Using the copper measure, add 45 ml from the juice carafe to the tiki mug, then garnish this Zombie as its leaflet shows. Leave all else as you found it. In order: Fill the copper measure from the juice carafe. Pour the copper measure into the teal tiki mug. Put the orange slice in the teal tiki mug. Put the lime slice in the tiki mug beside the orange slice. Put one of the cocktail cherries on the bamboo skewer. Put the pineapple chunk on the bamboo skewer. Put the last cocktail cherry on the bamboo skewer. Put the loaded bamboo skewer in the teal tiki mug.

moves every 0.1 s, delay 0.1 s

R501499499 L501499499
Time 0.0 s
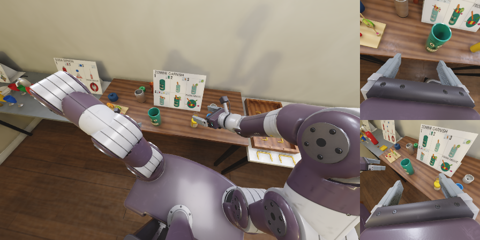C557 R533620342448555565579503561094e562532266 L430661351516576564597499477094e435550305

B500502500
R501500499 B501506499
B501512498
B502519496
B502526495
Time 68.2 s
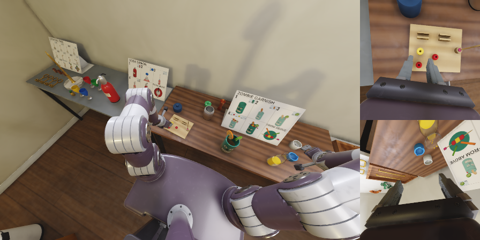C557 R674649293559574531454500589093e605547262 L485694371529587540581500441036e469578325

L501517499
L500519499e500517508
L499516499501501501500e500513510
L499512499e500509507
Re501499501 L499506499500500500500e500506502
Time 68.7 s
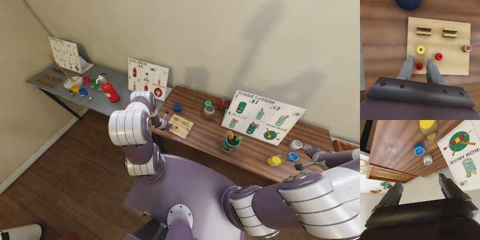C558 R674648293559574531454500589093e605547262 L485702371529587540580501440036e469585328

Le500503499
hold
L500500498500500500497
hold
L499499500500500500497
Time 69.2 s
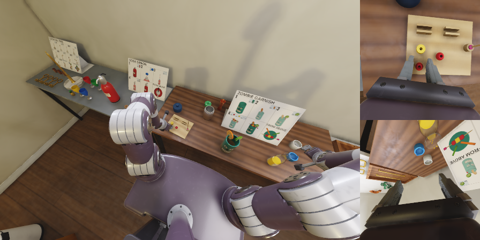C557 R674648293559574530454500589093e605547262 L485704371529587540580501440033e469587329

hold
L499499499500500500497
hold
L500499499501500500497
hold
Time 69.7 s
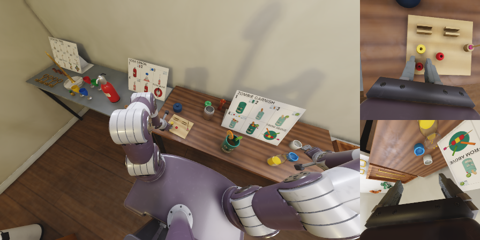C557 R674648293559574530454500589093e605547262 L485704371529587540580501440025e469587329

L499499499500500500497
hold
L499500499500500500497
hold
L499499500500500500497
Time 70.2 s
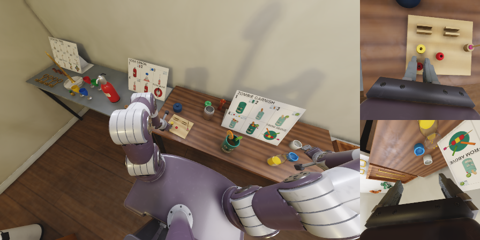C557 R674648293559574530454500589093e605547262 L485704371529587540580501440020e469587328

hold
hold
L500500499
hold
L500497499
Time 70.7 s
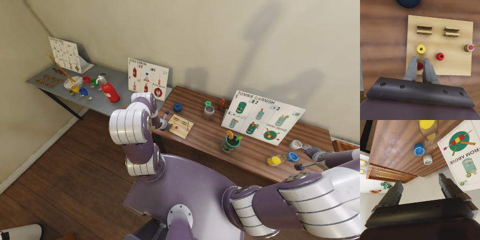C557 R674648293559574530454500589093e605547262 L485704371529587540580501440019e469587328

L501485499500502500500
L505470498500506500500
L514458495500515499500
L524451493500523499500
L532452490500525500500
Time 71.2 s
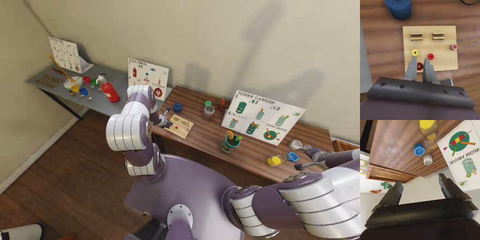C557 R674648293559574530454500589093e605547262 L489690370534587536571501429019e470577327

L537457489499523500500
L544465488499516499500
L548474488499509499500
L544482488
L533487490
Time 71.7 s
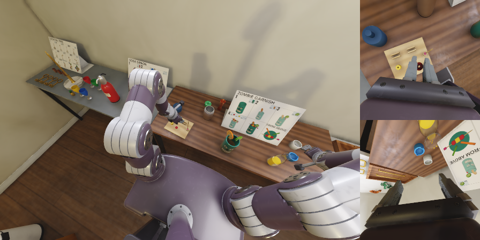C558 R674648293559574530454500589093e605547262 L511672364542587524548501412019e479559323

L518493494
L506497498
hold
hold
L499499499
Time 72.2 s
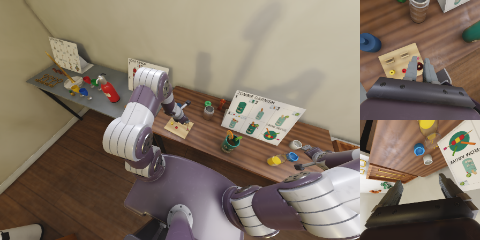C557 R674648293559574530454500589093e605547262 L518670363543587524548501412019e484557321

hold
hold
L499499499
hold
hold
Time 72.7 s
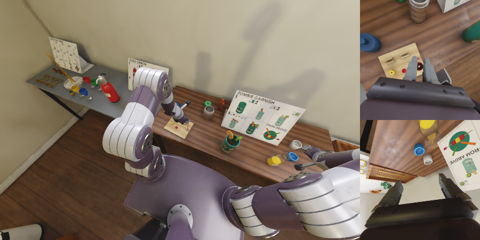C557 R674648293559575531454500589093e605547262 L518670362543587524548501412019e484557321

L500499500
L502499501
L504499501
L504499501
L504499502
